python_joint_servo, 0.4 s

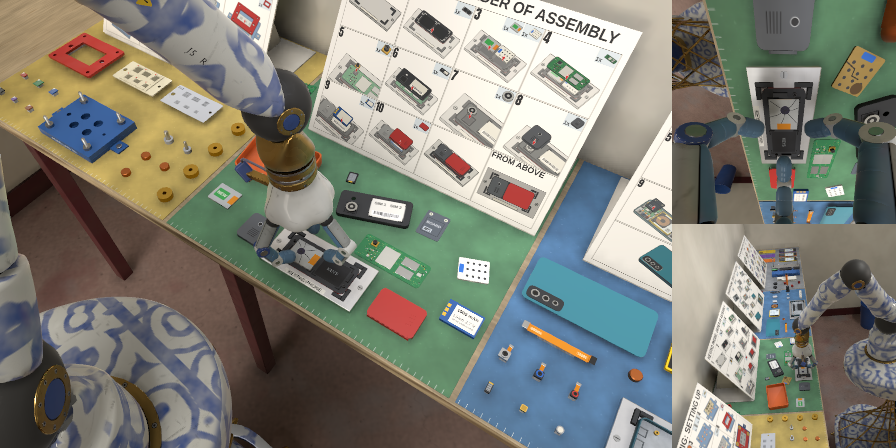R joints -43 33 -40 127 30 30 5, 418 21 36, 1 -12 -99, 92 -40 6, 47, tips 0 -32 133, 28 16 133, -27 16 132. Torso joints 538. Base. Camera 141 -272 647, 44 39 -81, 65 -76 -1
arm.servo_j([-0.749, 0.581, -0.706, 2.222, 0.515, 0.515, 0.084])
arm.gripper.move(0.047)
arm.move_thumb(0.000, -0.032, 0.133)
arm.move_index(0.028, 0.016, 0.133)
arm.move_middle(-0.027, 0.016, 0.132)
torso.move(0.538)
base.move(0.000, 0.000, 0.000)

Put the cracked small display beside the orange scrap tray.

arm.servo_j([-0.720, 0.629, -0.671, 2.222, 0.586, 0.476, 0.029])
arm.move_index(0.028, 0.017, 0.133)
